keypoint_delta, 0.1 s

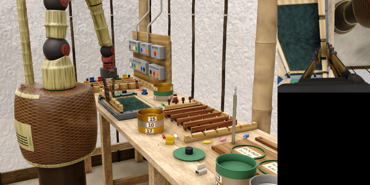R -187 521 1963, 1 100 -2, -93 0 -38, 18. Base. Camera 605, -1 25 97, 100 3 0

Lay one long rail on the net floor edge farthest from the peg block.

R498505507499499480513499485 B500500500
